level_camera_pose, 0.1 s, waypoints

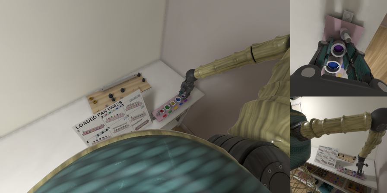R 318 808 591, 0 100 1, 60 0 -80, 36. Base. Head -20 54. Camera 854, 0 81 58, 100 0 0
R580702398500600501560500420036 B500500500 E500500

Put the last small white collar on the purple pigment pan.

R580702398500600501559501419047 E496497
